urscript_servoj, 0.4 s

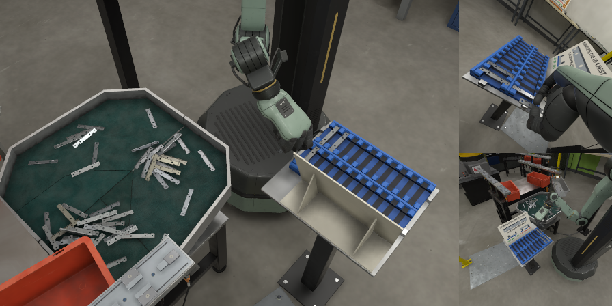R joints -59 3 129 29 -102 -33, 193 405 127, -4 1 -100, -28 96 2, 0, tips 22 41 129, 25 66 131, 8 54 76, -13 52 67. Torso joints 452. Base. Camera 620 923 1010, -26 -52 -81, -89 45 -1
servoj([-1.0302, 0.0455, 2.2501, 0.5020, -1.7887, -0.5703])
rq_move(254)
set_thumb([0.022, 0.041, 0.129])
set_index([0.025, 0.066, 0.131])
set_middle([0.008, 0.054, 0.076])
set_ring([-0.013, 0.052, 0.067])
set_torso([0.452])
set_base([0.000, 0.000, 0.0000])

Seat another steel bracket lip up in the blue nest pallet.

servoj([-1.2041, 0.0839, 2.1495, 0.4187, -1.6665, -0.4684])
set_thumb([0.023, 0.046, 0.126])
set_index([0.026, 0.061, 0.128])
set_ring([-0.013, 0.051, 0.067])
set_base([0.000, 0.000, 0.0002])
